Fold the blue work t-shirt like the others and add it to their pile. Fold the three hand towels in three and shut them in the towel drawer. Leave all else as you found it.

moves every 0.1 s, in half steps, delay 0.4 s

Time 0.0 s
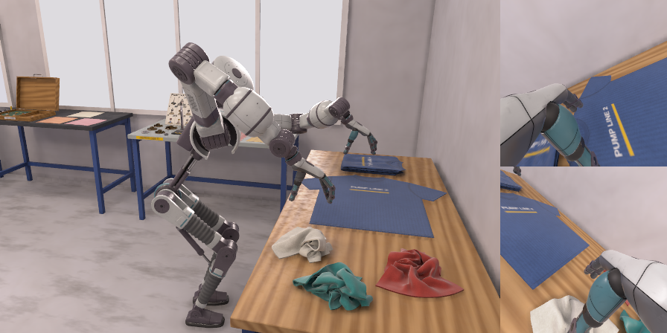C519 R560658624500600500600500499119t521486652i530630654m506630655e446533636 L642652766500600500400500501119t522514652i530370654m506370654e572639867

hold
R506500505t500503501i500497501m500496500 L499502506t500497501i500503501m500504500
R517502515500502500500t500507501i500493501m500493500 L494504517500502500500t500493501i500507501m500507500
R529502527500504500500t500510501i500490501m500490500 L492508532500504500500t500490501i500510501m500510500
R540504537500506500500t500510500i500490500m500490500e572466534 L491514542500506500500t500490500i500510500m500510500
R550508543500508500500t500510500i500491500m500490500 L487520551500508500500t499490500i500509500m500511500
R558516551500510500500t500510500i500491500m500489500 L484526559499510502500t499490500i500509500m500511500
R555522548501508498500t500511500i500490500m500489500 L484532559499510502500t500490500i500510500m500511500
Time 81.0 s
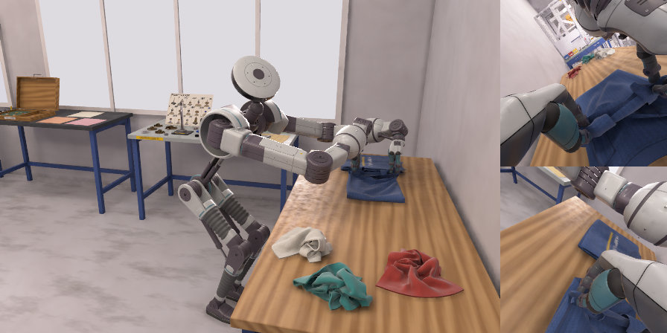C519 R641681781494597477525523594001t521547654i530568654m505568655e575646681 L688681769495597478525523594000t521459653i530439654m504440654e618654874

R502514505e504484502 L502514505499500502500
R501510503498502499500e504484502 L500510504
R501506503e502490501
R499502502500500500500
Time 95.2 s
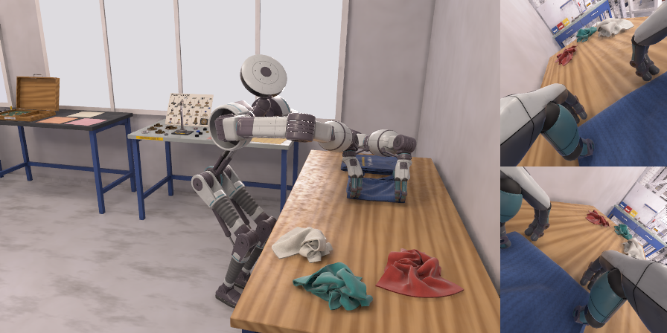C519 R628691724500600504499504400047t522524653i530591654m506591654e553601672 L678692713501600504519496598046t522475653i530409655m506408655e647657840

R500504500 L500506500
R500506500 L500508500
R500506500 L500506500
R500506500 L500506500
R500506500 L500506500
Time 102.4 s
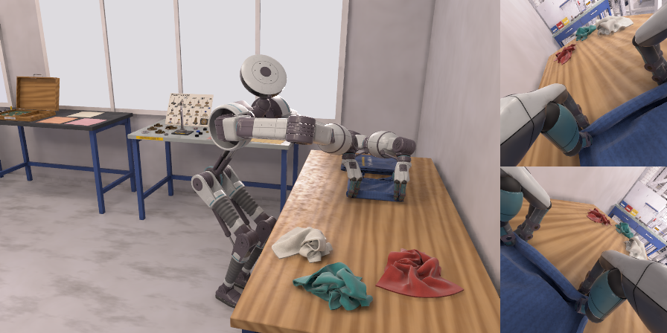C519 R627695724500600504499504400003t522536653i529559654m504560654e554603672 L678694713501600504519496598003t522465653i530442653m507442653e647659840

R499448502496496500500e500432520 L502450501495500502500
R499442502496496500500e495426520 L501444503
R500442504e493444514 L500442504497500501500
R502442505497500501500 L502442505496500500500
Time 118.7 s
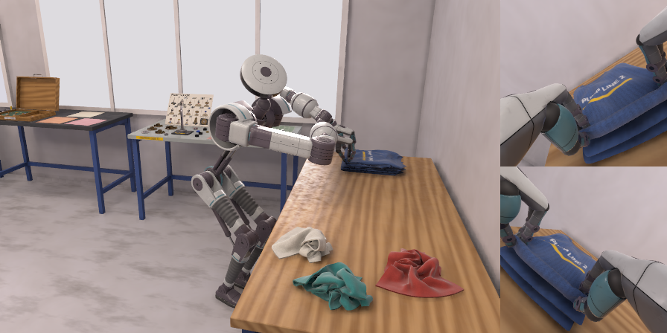C519 R643683831527596498596473495002t526538653i529561654m504558653e584639719 L656682881526596494406527521002t517462653i530442654m507439654e537596964

L497504501
hold
hold
hold
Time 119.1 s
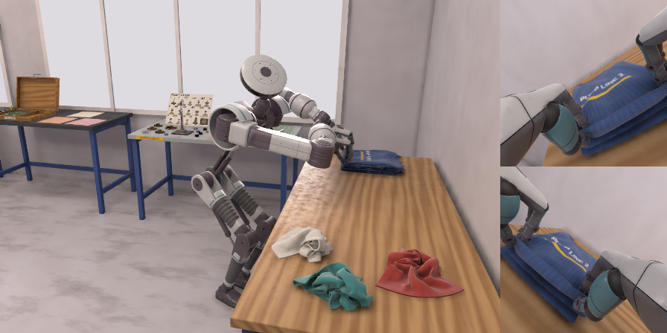C519 R641684831527596499596473495002t526537653i529561654m504558653e583643719 L654683882525597494406526522002t517463653i530442654m507439654e535595964

R497500501t499534488i499477489 L497498501t508465488i498520490
R495498502t498525492i500488494m502500498 L496496503t506475492i499509495m499502496
R493496501t496505498i500510500m500517501 L495494502t505495498i500487501m499486500
R493494501t495491500i500524500m500523501 L495494502t504509500i500474501m500481500
R495494502t495487501i499522501m501525501 L495494502t504513501i500477501m500477501
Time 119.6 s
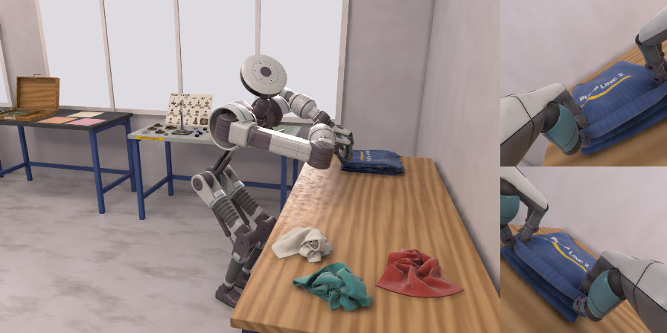C519 R641684831527596499596473495002t526537653i529561654m504558653e583644719 L653683882525597494406526522002t517463653i530442654m507439654e535595964

R494496504t497487501i500519499 L492494503t501514501i500481499m500483500
R492496503t499495500i500507499m501507500 L492496503t500505500i500493499m500492500
R493496501t500499500i500501499 L493496501t500501500i500498500
R493496501 L491496500
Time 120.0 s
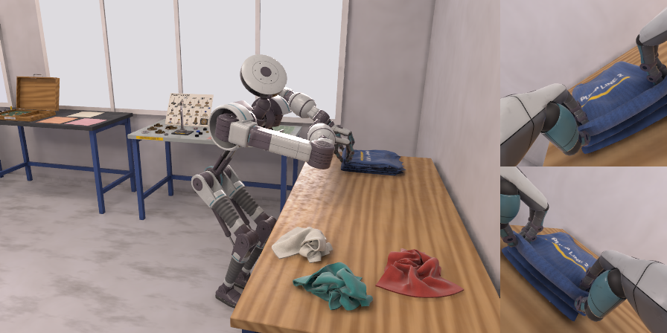C519 R639683832526596499596474495022t522535653i530578655m505577654e584643719 L652682882525597494406526522022t521465652i530422655m506423654e533593963

R492496503 L491498500
hold
R497500501 L499500502
hold
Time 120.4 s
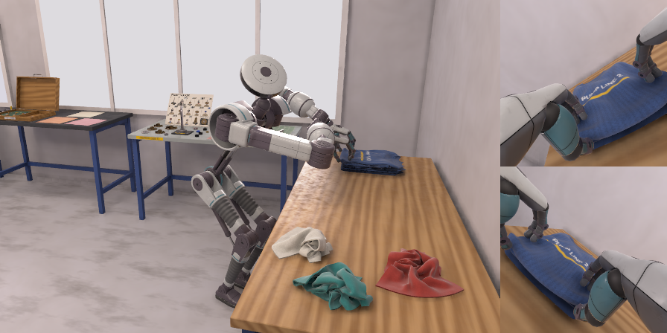C519 R638682832526597499596474495041t521527653i530589654m506588654e584643719 L650681883525597494406526522041t521473653i530411654m506411654e531592963

hold
hold
hold
R500488500 L498488499
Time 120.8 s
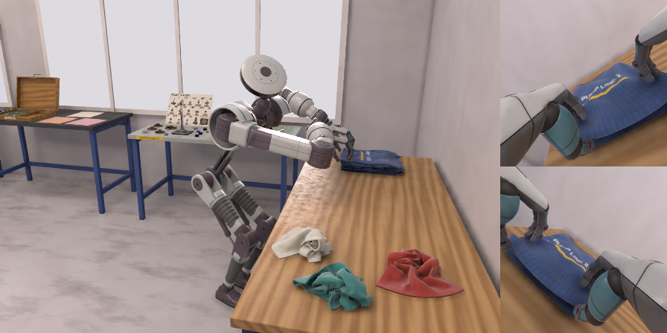C519 R637682832526597499596474495041t521527653i529588654m506588654e584643720 L650681883525597494406526522041t521473653i530412655m506411654e530592963

R500476500 L498476499
R498464499e504476500 L498464499
R498456499e506466501 L498456499e485472491
R499450497e508448497 L498450499e484458486
R500446496501500503500e506428492 L501446498501500503500e492440479
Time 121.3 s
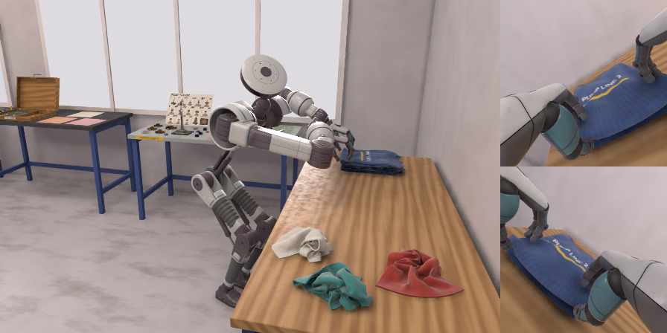C519 R637679832526597499596474495041t521527653i529588654m506588654e584642720 L649678883525597494406526522041t521473653i530412655m506411654e530589962

R500446487500500504500e502416486 L501444494502500505500
R498450477499500506500e496412476 L503444488502500505500
R496452467501500507500e488404470 L504448482502502505500
R494452460501500507500e478392461 L505450480502502505500
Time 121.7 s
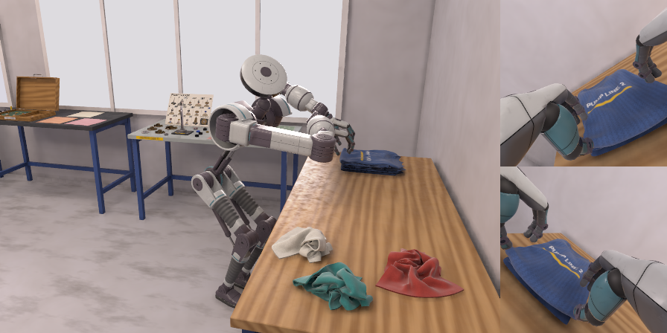C519 R637670832526597499596474495041t521527653i529588654m506588654e585635719 L649669883524597494406525522041t521473653i530412655m506411654e527583960

R494454451500500509500e472404456 L507452477500500504500e509458480
R492456446500500509500e468436450 L507454470499500506500e511488494
R492460437501500507500e464450441 L507458466501502507500e517512506
R491464430501500507500e457462436 L507460461502502505500e525522512
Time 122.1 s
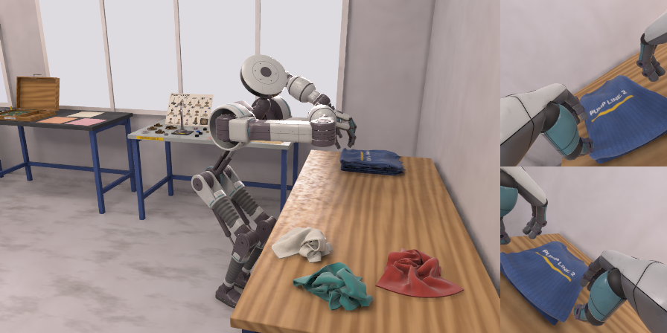C519 R635658825521598499598479495041t521527653i529588654m506588654e583610712 L650656879520598496405520523041t521473653i530412655m506411654e529564952

R489468420501500507500e455480430 L508462460502502505500e534510507
R489472415501500507500e452492427 L510466456501502507500e541496497
R490480418501500507500e453498431 L510474456501500507500e545492494
R491486425499500506500 L510480460e543494494
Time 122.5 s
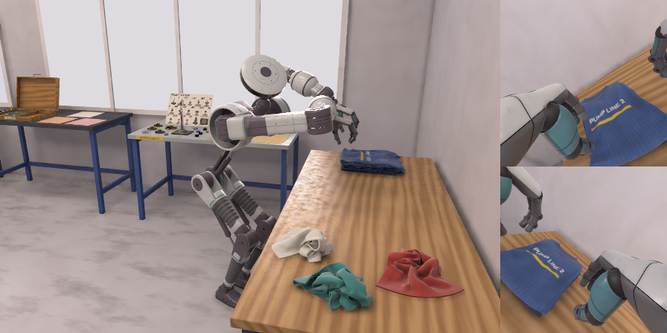C519 R633649812516599499599484495041t521527653i529588654m506588654e575598700 L651646872515599496404516524041t521473653i530412655m506411654e533565953

R492490437499500506500 L509484467501500503500
R491494447 L506488472501502503500
R494496457 L506492478501502503500
R497498470499502502500 L503494484
